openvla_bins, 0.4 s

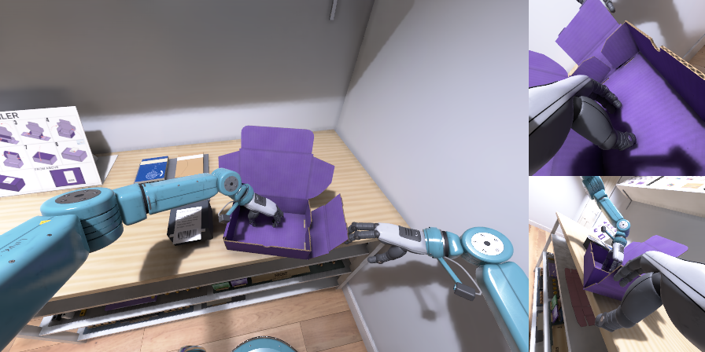R 249 190 507, -47 56 68, -76 -65 1, 66, tips 15 6 124, 21 87 125, 4 87 125. L 1 158 653, 0 69 72, -100 2 -2, 50, tips 16 -14 125, 21 -79 125, 4 -79 125. Base. Head 0 46. Camera 1396, 0 -70 -72

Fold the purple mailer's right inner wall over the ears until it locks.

107 112 124 136 123 100 175 128 128 128 128 128 128 128 128 128 128 128 128 128 128 128 125 128 128 128 128 128 128 128 128 128 128 128 128 128 128
